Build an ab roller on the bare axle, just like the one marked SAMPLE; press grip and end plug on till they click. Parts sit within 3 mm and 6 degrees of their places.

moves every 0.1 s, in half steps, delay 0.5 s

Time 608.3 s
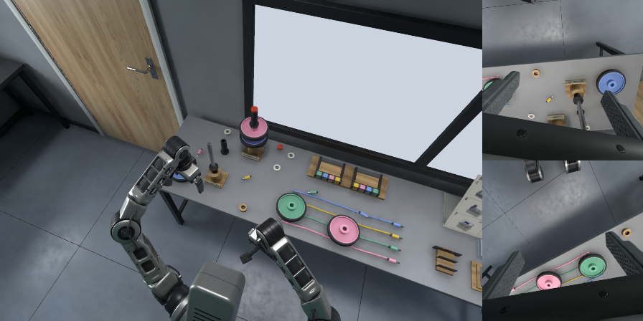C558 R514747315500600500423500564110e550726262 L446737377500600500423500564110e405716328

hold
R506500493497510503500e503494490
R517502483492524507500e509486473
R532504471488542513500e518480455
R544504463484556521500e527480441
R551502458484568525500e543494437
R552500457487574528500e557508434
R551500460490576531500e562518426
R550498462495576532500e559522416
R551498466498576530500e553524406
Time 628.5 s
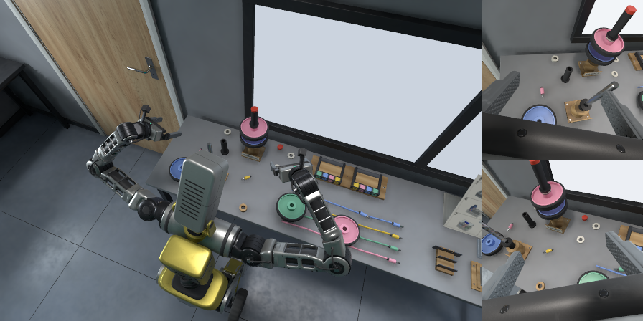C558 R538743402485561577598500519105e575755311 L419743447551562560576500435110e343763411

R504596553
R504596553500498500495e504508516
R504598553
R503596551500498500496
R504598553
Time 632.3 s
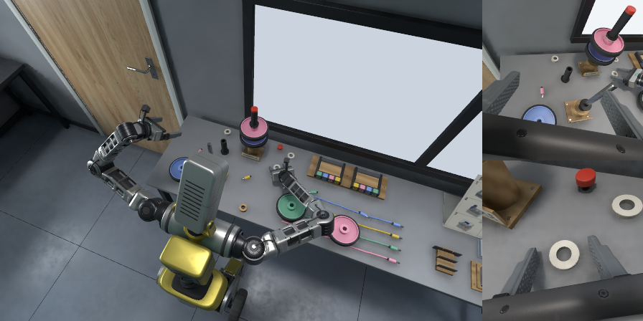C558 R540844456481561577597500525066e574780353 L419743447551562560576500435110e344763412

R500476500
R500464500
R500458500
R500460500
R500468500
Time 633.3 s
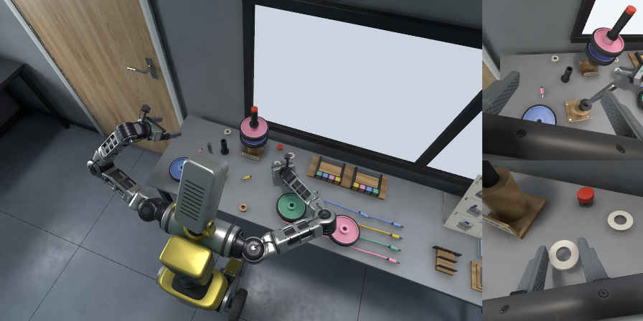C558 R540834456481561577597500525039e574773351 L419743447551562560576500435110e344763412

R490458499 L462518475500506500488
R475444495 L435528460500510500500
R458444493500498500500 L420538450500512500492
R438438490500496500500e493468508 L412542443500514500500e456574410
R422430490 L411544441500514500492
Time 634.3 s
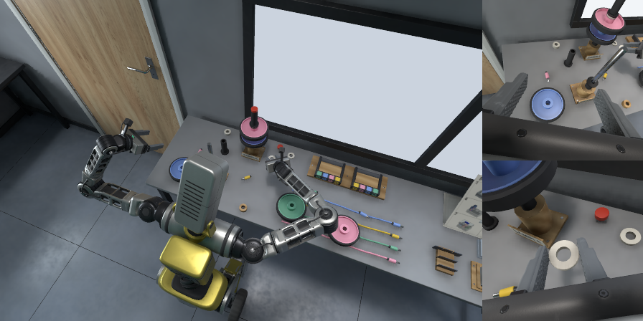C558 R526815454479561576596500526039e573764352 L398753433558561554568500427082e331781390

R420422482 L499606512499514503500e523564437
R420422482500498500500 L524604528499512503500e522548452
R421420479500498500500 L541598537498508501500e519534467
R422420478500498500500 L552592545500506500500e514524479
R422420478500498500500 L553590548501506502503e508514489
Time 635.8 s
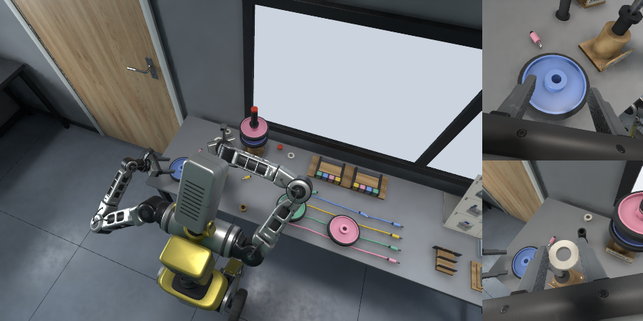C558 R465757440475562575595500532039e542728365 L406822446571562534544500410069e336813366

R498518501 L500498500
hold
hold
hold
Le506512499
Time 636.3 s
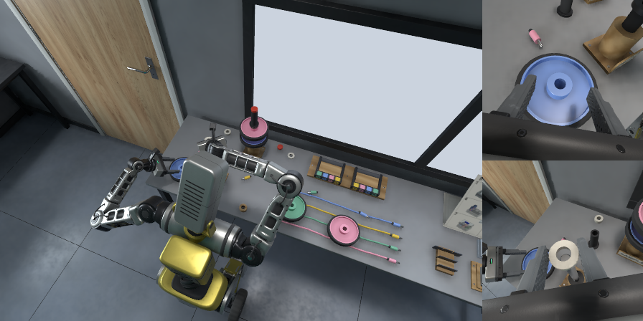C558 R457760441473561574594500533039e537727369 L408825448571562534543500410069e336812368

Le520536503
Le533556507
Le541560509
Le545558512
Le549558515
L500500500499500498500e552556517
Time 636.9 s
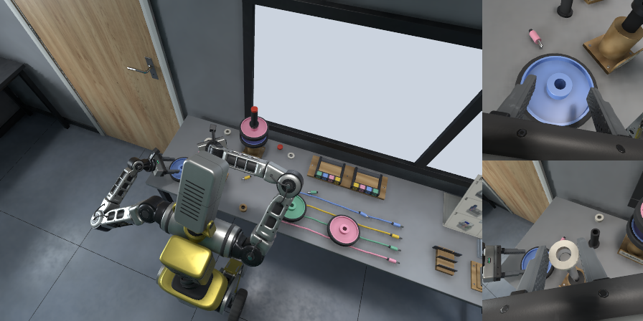C558 R457760441473561574594500533039e537727370 L408825448571562534543500410069e338816369

Le553550519
L500500500500500500500e535532515
Le515512506
R499500498
hold
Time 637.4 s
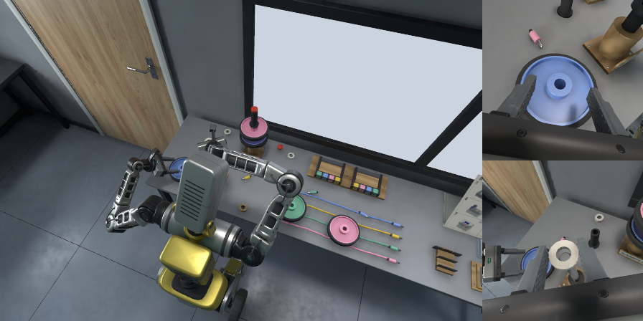C558 R457760441473561574594500533039e537727370 L408825448571562534543500410069e350831372

hold
R500508500 L511510508
R500514500 L524522514
R501518502 L531530515
R500518500 L528534514
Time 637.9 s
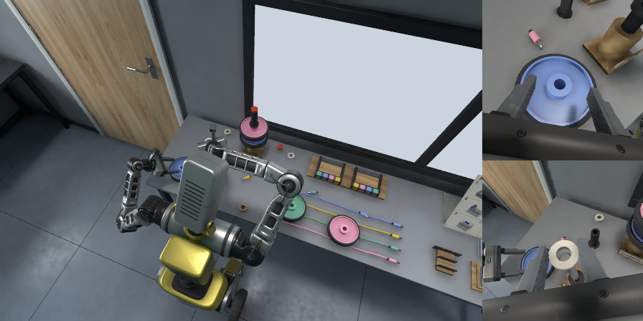C558 R457760441473561574594500533039e537727370 L408825448571562534543500410069e355835373

R502528499 L519534510
R500540500 L509532504
R500560500e499510510 L503526501
R500580500 L500520500500500500460
R500588500 L500512500500500500460
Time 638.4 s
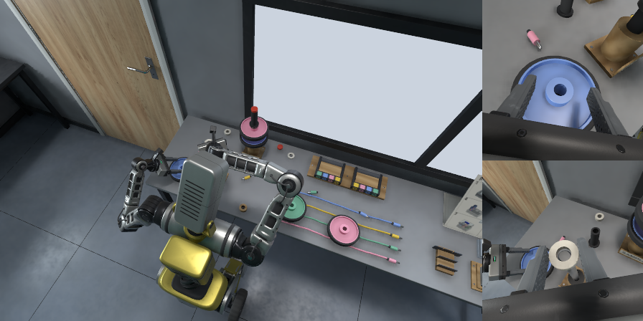C558 R457763441473561574594500533039e537728370 L412829450571562534543500410069e356836374

R500590500 L500504500500500500460
R499590498 L500502500500500500490
R500590500e495538532 L500502500500500500490
R500588500e492540532 L500502500500500500490
R500584500e495546532
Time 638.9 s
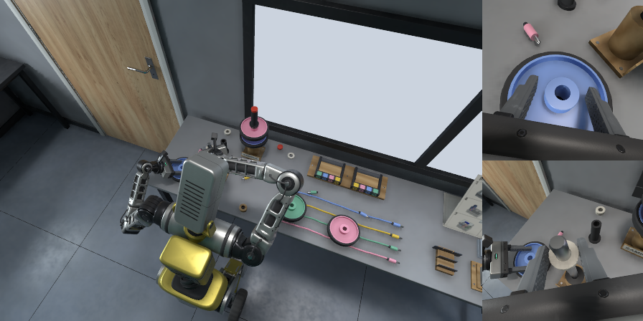C558 R457778441473561574594500533039e538733374 L414837451571561534543500410042e359838372

R502566499e495542525
R500546500 L500500500
R500532500 L500490500
R500522500499500498523 L500478500
R500510500 L500462500
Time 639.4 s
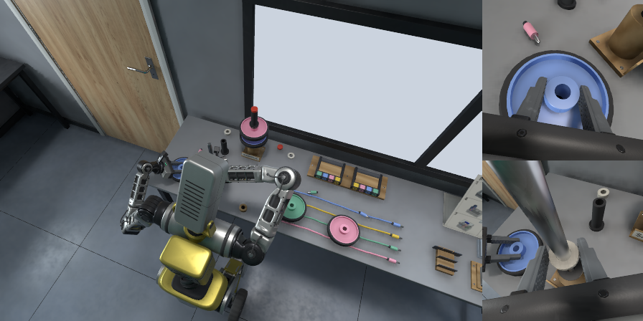C558 R457802441473561574594500533039e536744383 L414837451571561534543500410042e359838372

R500502500 L500454500
L500456500
L499466498
L500482500
L500494500
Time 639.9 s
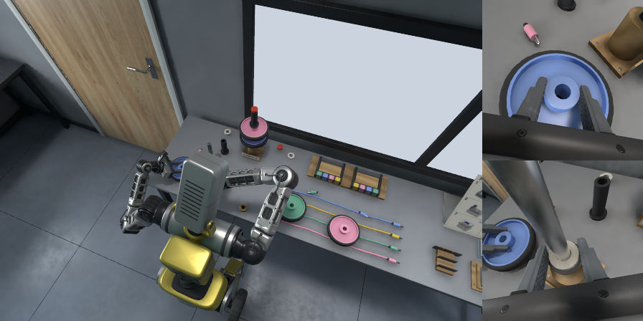C558 R457812441474562574594500534061e536749386 L414834451571562534543500410042e358837374

hold
hold
R507488483 L499478503
R515474465 L499456507500502500500
R524456453e528462464 L497438520500506500500e485470560
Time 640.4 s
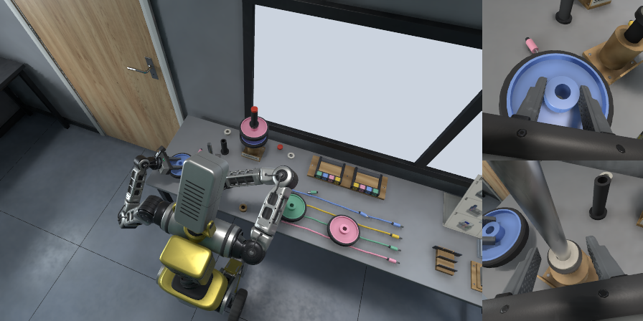C558 R457813441474562574594500534062e536749386 L414826451571562534543500410042e356835378

R530444454500498500505e537454450 L496432534500512500500e485458577
R537434468e545454439 L494422549500516500500
R545428487500496500500e550460432 L496414555502518499500
R550418505500494500500e550464425 L503406551502518499500
R557414512500494500500e550472421 L512402539502516499500
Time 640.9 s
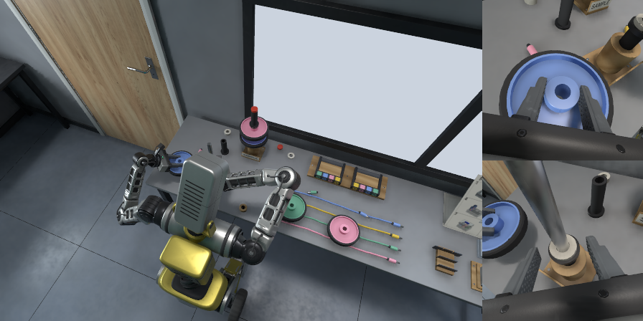C558 R460807435474562574594500534062e540745382 L414818453572562533542500409042e353832385

R567418511500494500500e552486420 L525400521502512499500
R575426505500494500505 L537398505502508499500
R586448490500492500500 L546400493502504499500e522438558
R594474476500492500500 L552402483e537448560
R597502466500492500497 L557404478502502499500e547450561
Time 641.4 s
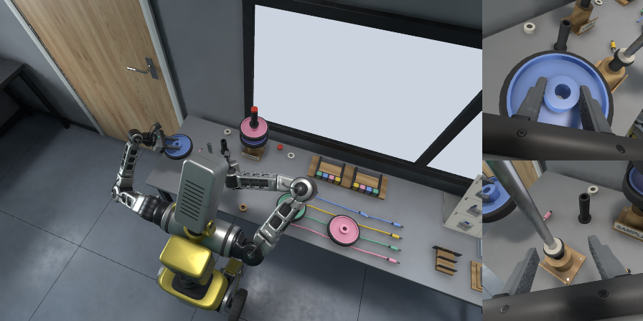C558 R472787432471562573593500537067e552735363 L415795466576562520526500403042e349811408

R595522458500492500500 L557404478
R595534453499492498500 L553408480501502497500
R594536451499492498500 L551414477501502497500e541436537
R593538450500492500500 L551430472e536440528
R592540448500492500500 L554446466500504500500e536456524
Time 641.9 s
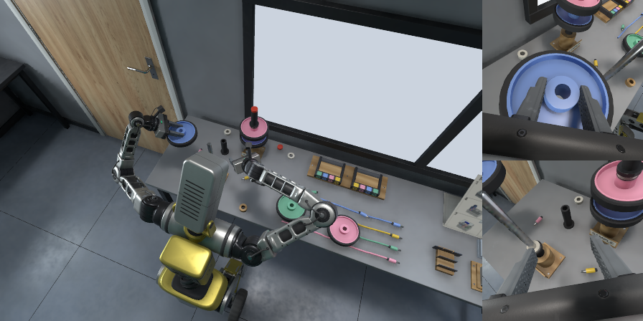C558 R495776428466561571590500543069e569743341 L427769463576562517522500402042e356795424

R595540449499492498500 L560468456e539474522
R596538450499494498500 L563484448501504497500
R593538450499494498500 L564498442501504497500
R593540450499492498500 L564504442500504500500
R594540451500492500500 L551508452500504500500
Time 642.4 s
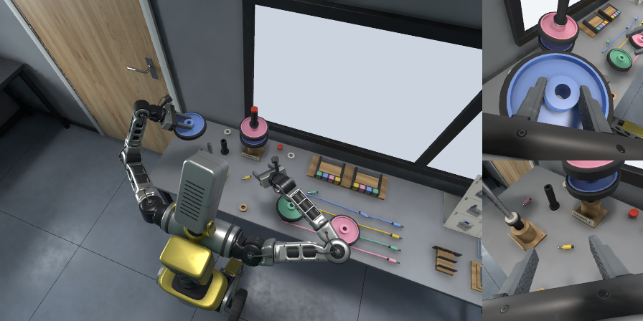C558 R518785415461561569587500549069e577761320 L439751457577562516521500402042e366782433

R594538451500492500500 L534510466
R593538450499492498500e479532461 L516518482
R593538450499492498500e483530473 L508524493500502500500
R594538451499492498500e488522482 L504516498
R594538451499492498500
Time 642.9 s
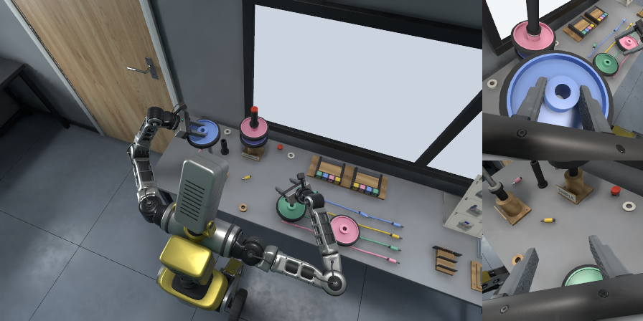C558 R545796400456561566583500555069e573781294 L457749442578562513517500401042e377777438

R593540450499494498500
R593538450500494500500
R594538451500492500500
R594538451499492498500
R594538451499492498500
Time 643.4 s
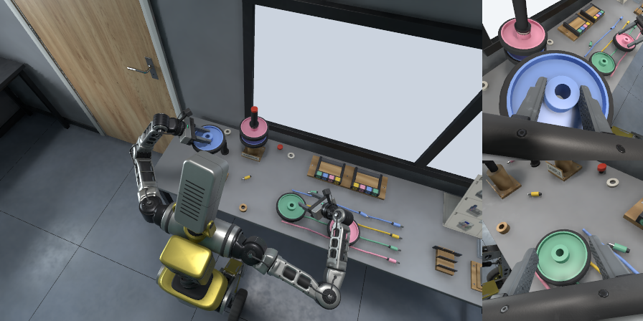C558 R570806386452561563579500561069e568787287 L459753439578562512516500401042e377779438

R593538450499494498500
R591538453499494498500
R585536456497494499500
R570528465497494499500
R554520473499496498500
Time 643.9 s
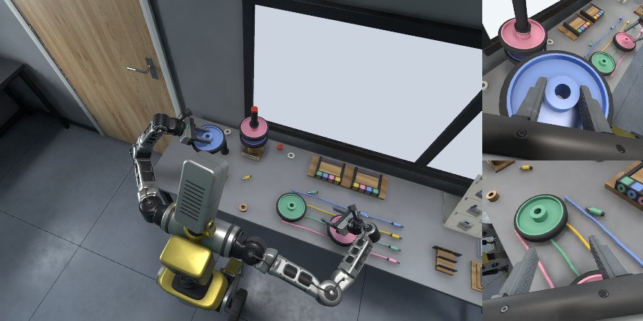C558 R595816372447561559575500566069e571784291 L459753439578562512516500401042e377779438

R532514487
L500500500
hold
hold
R500500500
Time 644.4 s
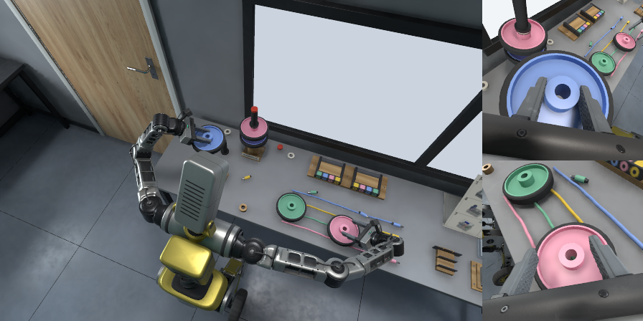C558 R615824361445561557572500570069e578777309 L459753439578562512516500401042e377779438

hold
L500502500
L500508500
L500512500
L497514499
L497518499
L500528500
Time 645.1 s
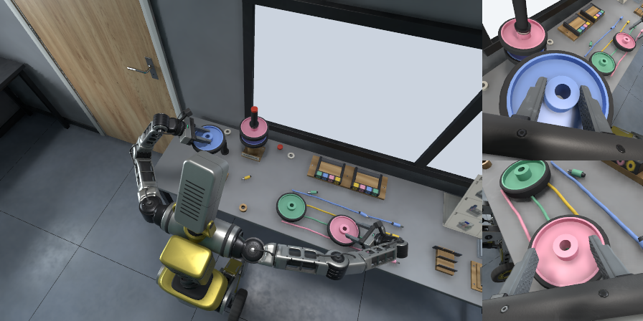C558 R616825361445562556571500570069e578777312 L459753439578562512516500401042e377780438

L500544500
L500562500
L500578500
L500586500
L500586500
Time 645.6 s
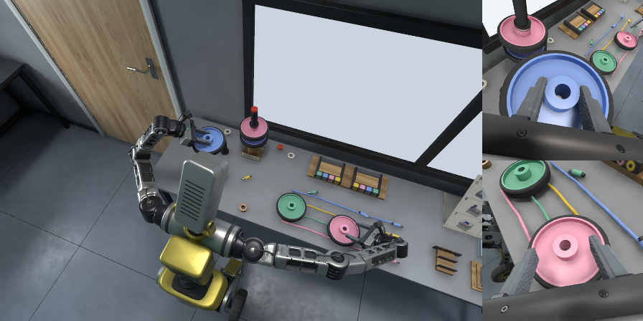C558 R616825361445562556571500570069e578777312 L459757439578562512516500401042e375783437

L499586498
L497586499
L498584501
L500574500e476536465
L500556500
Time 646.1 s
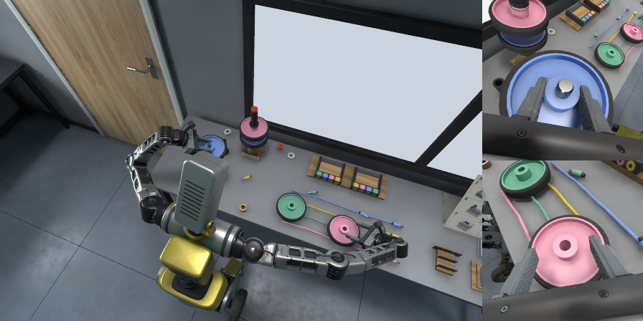C558 R616825361445562556571500570069e578777312 L460776440578561512516500401042e366796430

L499538498
L498526501
L500518500500500500523
hold
hold
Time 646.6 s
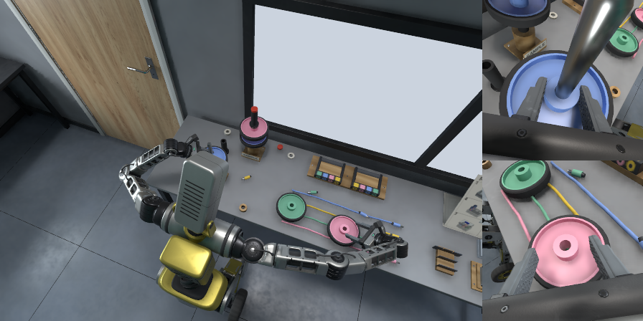C558 R616825361445562556571500570069e578777312 L459798440578561512516500401042e358806421

hold
hold
hold
L483488498
L466476496
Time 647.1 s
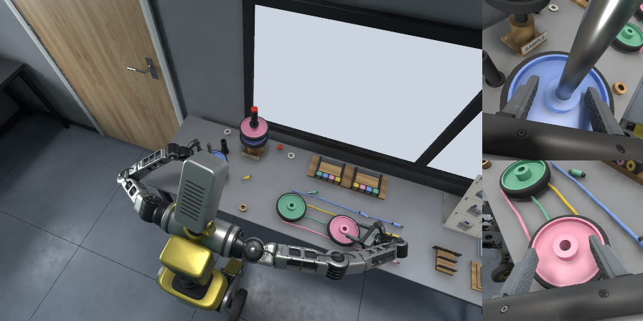C558 R616825361445562556571500570069e578777312 L459803439578561512516500401065e357807419

L453466498
L453466510
L466472534500498500500
L487484555498496501500
L504494575498494501500
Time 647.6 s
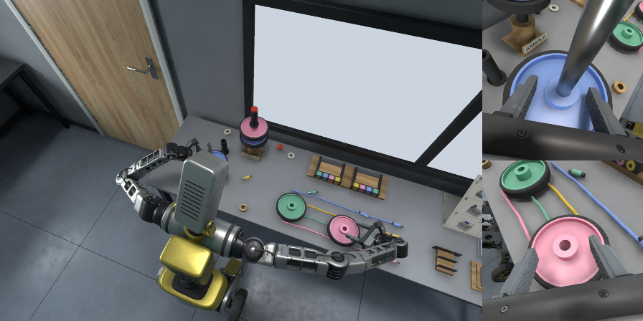C558 R616825361445562556571500570069e578777312 L456801439578561513516500401065e353805417

L516500589500494500500
L522504600500494500500
L523506606500492500500
L525508609502492499500
L525514609503490501500
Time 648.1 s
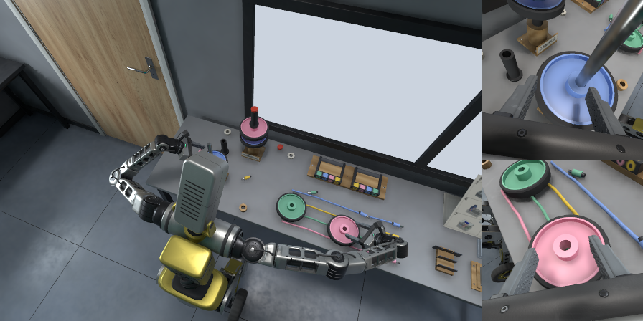C558 R616825361445562556571500570069e578777312 L450795450577562514518499402065e353801418

L526524607501490502500
L527536604500488500500
L527550599502486499500
L526562590502486499500
L525576580502486499500
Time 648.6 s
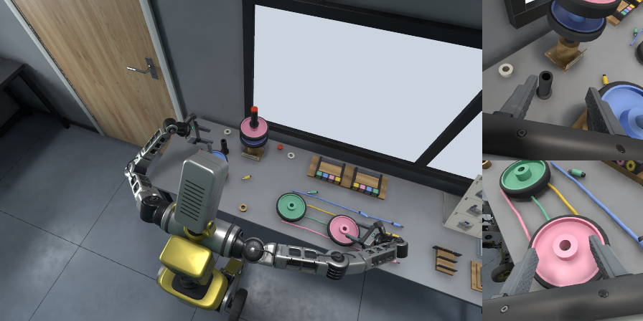C558 R616825361445562556571500570069e578777312 L456797478576562519524499403065e368803429

L522586570503484501500
L520592558501484502500
L519590547500486500500
L514576534502488499500
L510558522502490499500
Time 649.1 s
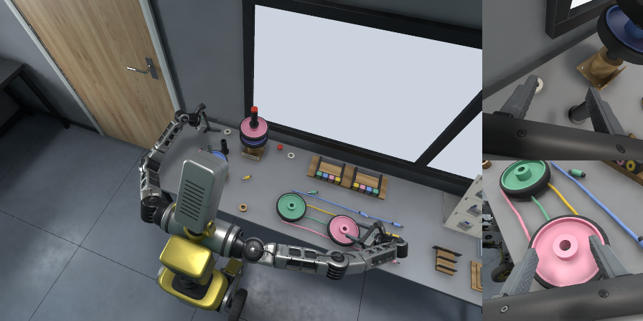C558 R616825361445562556571500570069e578777312 L464810502574562526534499406065e383805434

L504532512
hold
hold
hold
hold
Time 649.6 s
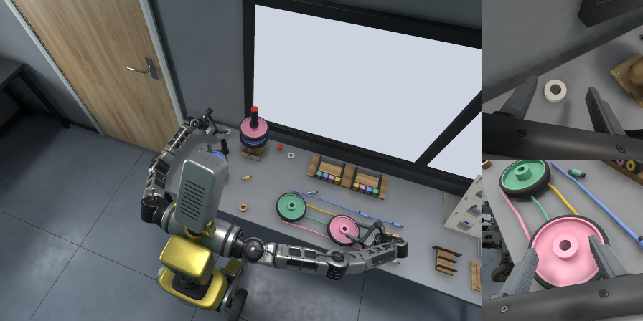C558 R616825361445562556571500570069e578777312 L468831513571562535544500410065e392810434

L509510504
L517522511
L523532513
L521534509
L515532506
L506528503
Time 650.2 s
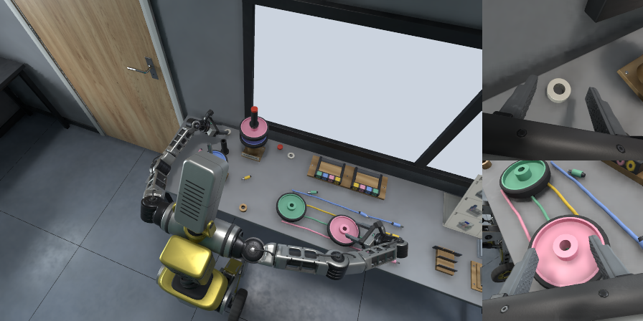C558 R616825361445562556571500570069e578777312 L469833514570561535545500411065e393810434

L501522502
L500518500
hold
hold
hold
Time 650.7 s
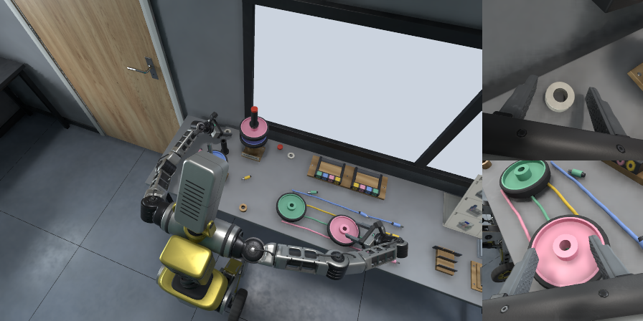C558 R616825361445562556571500570069e578777312 L473841516571561535545500411065e399811434

L498500501500500500460
L498500501500500500460
L500500500500500500460
L500500500500500500490
L500494500500500500490
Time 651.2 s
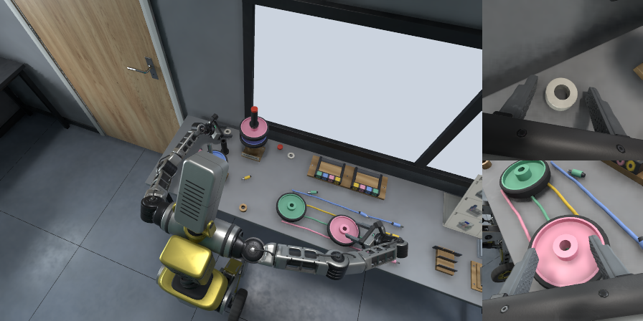C558 R616825361445562556571500570069e578777312 L473844516571561535545500411065e400812434

L500482500500500500490
L500468500
L500458500
L500458500e498490505
L500464500
L502476499
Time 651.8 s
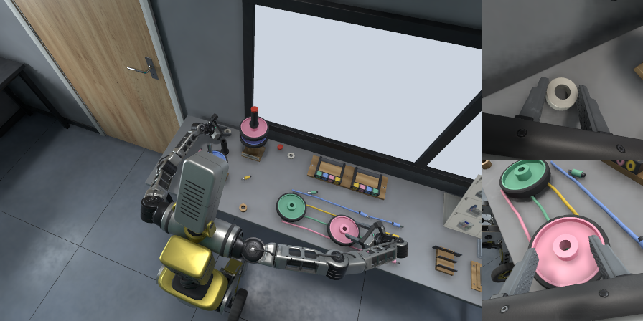C558 R616825361445562556571500570069e578777312 L473843516571561535545500411038e399812434

L500488500
hold
hold
hold
L500478496
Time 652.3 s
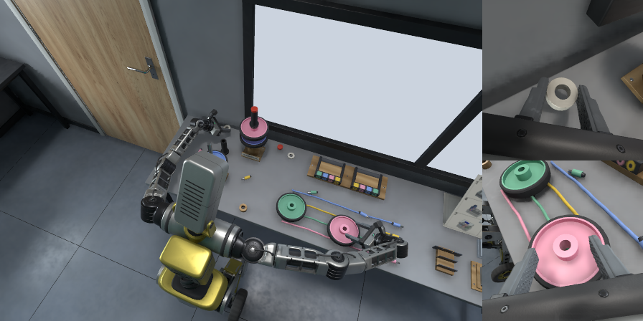C558 R616825361445562556571500570069e578777312 L473834516571561535545500411038e398809435

L499456489500502500500
L494438476500508500500
L491434457500514500500
L488422440500518500500
L486416428500522500500
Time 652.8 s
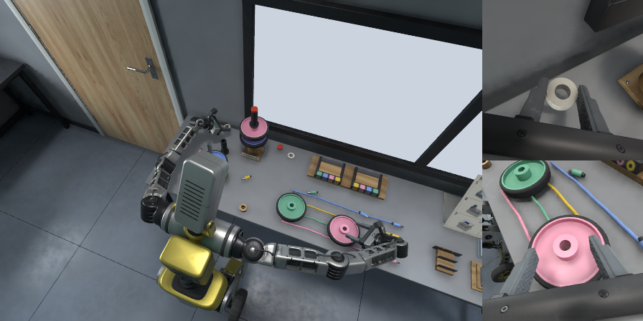C558 R616825361445562556571500570069e578777312 L473831516571561535545500411038e398808435

L485412422500524500500
L485412422498526501500
L485412422498526501500
L484412420499526498500e484476504
L482410421499524498500e488476504
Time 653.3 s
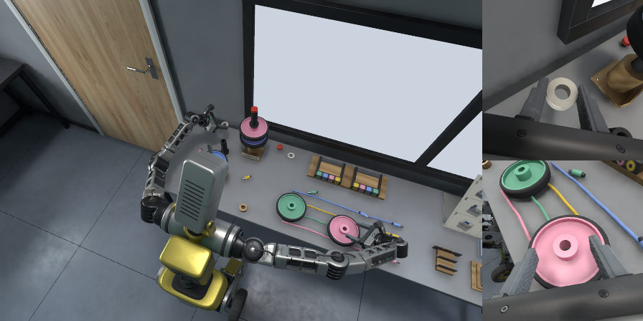C558 R616825361445562556571500570069e578777312 L470812504574561527534501406038e389805436

L483410423498524501500
L485410422498526501500
L484412420500526500500
L483414418500522500500
L485416417499518498500
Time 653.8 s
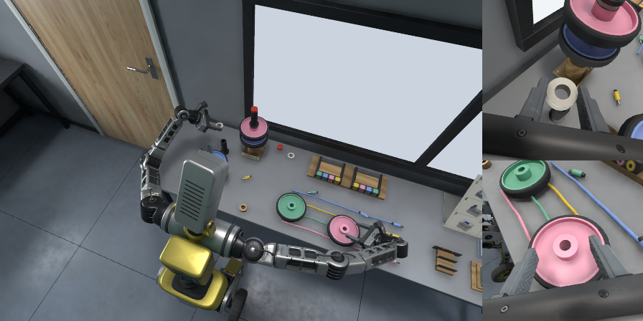C558 R616825361445562556571500570069e578777312 L466789483578561510512500401038e382798436

L487424416499514498500
L488436420500508500500
L492454427498506501500
L497472436498510501500
L502494444500514500500
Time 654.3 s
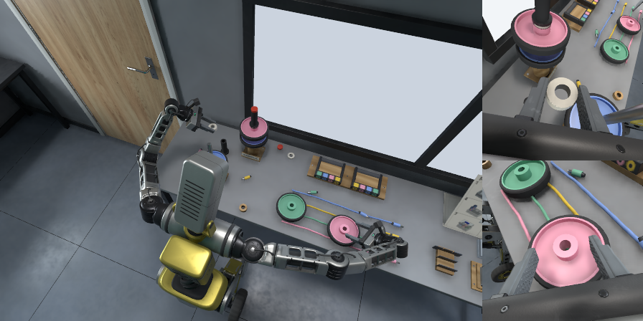C558 R616825361445562556571500570069e578777312 L461766461579562494492500400038e381788438

L502512453500514500500
L503524471499510498500
L502526487
L501518497500502500500
hold
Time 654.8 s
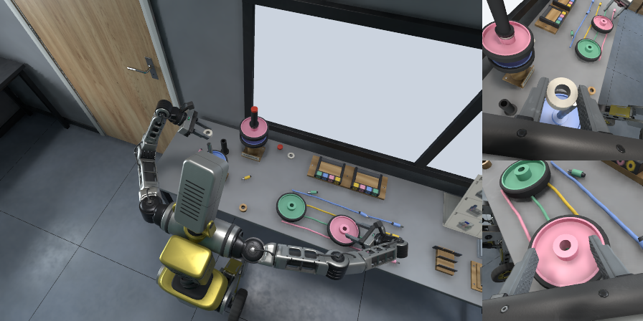C558 R616825361445562556571500570069e578777312 L459755443577562487483500401038e381783439

hold
L500500500
R498502501
R491510509 L501506497
R483520518 L501514497
